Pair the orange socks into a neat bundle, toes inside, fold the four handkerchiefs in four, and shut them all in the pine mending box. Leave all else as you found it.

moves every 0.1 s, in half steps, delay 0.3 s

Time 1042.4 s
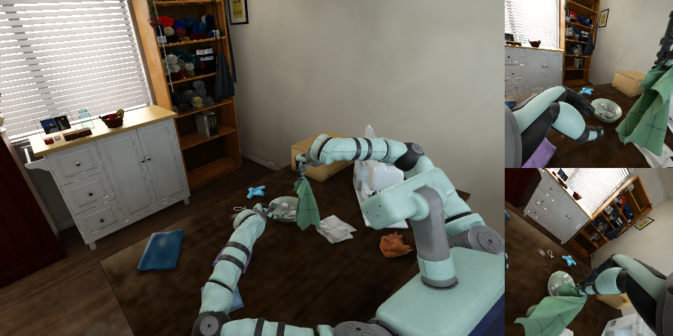C528 R534629466495598519467480592000t513534606i518543606m503542607e617608447 L508656448568559543551504414027t513481605i518441605m503441605e469650340

R504498499500518500500 L504504499499498506500
R504498499502518502500 L502504498499498506500
R506498499502516502500 L502504498499498506500
R505496497502514500500 L502502498499498506500
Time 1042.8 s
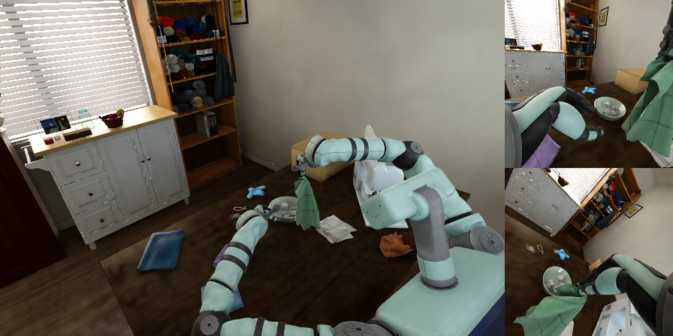C528 R535629466498598520482480596000t513534606i518543606m503542607e614604444 L508658448564563544552506415027t513481605i518441605m503441605e469650340

R504494499500510500500 L504500499
R504496499
hold
hold
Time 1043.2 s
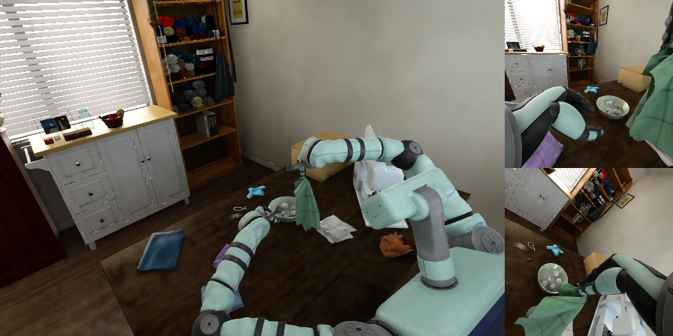C528 R535629466499598521494479598000t513534606i518543606m503542607e611602441 L508660448560566544553508416027t513481605i518441605m503441605e469650340

hold
L502496498
hold
hold
